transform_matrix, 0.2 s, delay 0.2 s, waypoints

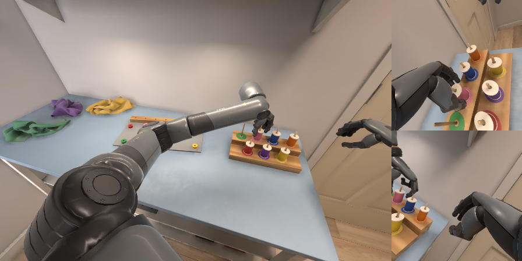R 758 -81 180, 23 44 -87, 71 53 46, 23, tips 17 27 123, 25 66 125, 6 66 125, -14 67 121. L 695 182 108, -3 0 -100, -95 30 2, 44, tips 17 -16 124, 26 -77 125, 6 -77 125, -13 -41 66. Base. Head 41 40. Camera 114 56 548, 58 50 -64, 66 -75 0
right matrix: -0.659 0.715 0.232 0.758 0.726 0.526 0.443 -0.081 0.195 0.461 -0.866 0.180; gripper: 0.023; thumb: 0.017 0.027 0.123; index: 0.025 0.066 0.125; middle: 0.006 0.066 0.125; ring: -0.014 0.067 0.121
left matrix: -0.298 -0.954 -0.026 0.695 -0.954 0.298 0.000 0.182 0.008 0.025 -1.000 0.108; gripper: 0.044; thumb: 0.017 -0.016 0.124; index: 0.026 -0.077 0.125; middle: 0.006 -0.077 0.125; ring: -0.013 -0.041 0.066
base: 0.000 0.000 0.000
head: 0.715 0.697

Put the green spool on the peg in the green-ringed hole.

right matrix: -0.659 0.715 0.232 0.759 0.726 0.526 0.443 -0.081 0.195 0.461 -0.866 0.179; gripper: 0.022; thumb: 0.017 0.028 0.123; ring: -0.015 0.067 0.121
left matrix: -0.298 -0.954 -0.026 0.695 -0.954 0.298 0.000 0.182 0.008 0.025 -1.000 0.138; index: 0.027 -0.076 0.125; ring: -0.013 -0.041 0.067
base: 0.000 0.000 0.001
head: 0.714 0.697
